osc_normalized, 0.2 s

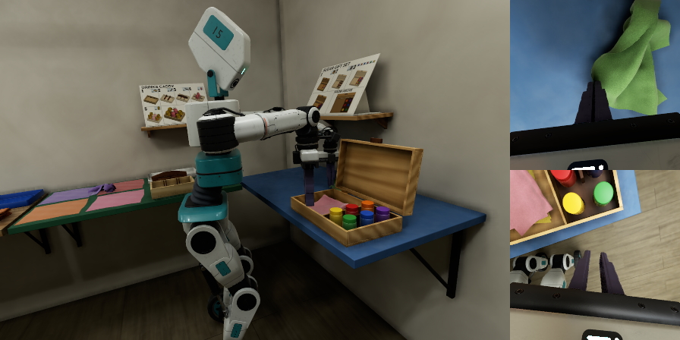R 321 -396 936, 0 -1 -100, -20 -98 1, 20. L 587 83 827, 1 0 -100, 98 -19 1, 2. Base. Camera 83 -1152 1234, 10 97 -23, 99 -12 -8

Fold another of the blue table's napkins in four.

[0.000, 0.000, 0.000, 0.000, 0.000, 0.000, 0.69, -0.154, 0.086, 0.029, -0.001, 0.010, -0.082, 1.00, 0.000, 0.000, 0.000]
